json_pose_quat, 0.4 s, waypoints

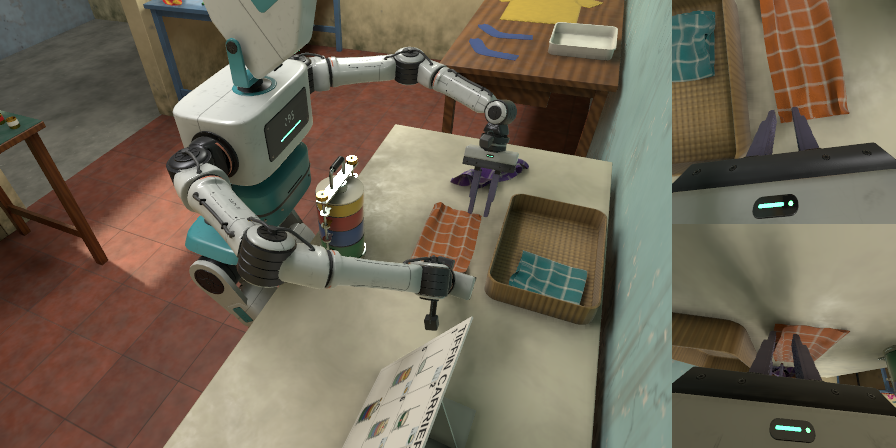R 572 -87 27, 4 71 -71, -100 6 0, 30. L 589 176 27, -1 -40 -92, -100 3 0, 30. Base. Camera 661 -837 855, -33 67 -66, 92 39 -6
{"right": {"position": [0.572, -0.087, 0.027], "rotation": [0.278, -0.634, 0.672, 0.263], "gripper": 0.030}, "left": {"position": [0.589, 0.176, 0.027], "rotation": [0.147, 0.681, -0.702, 0.145], "gripper": 0.030}, "base": [0.000, 0.000, 0.000]}

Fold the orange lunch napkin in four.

{"right": {"position": [0.586, -0.087, 0.030], "rotation": [0.277, -0.634, 0.672, 0.263]}, "left": {"position": [0.602, 0.174, 0.030], "rotation": [0.146, 0.681, -0.703, 0.144]}}
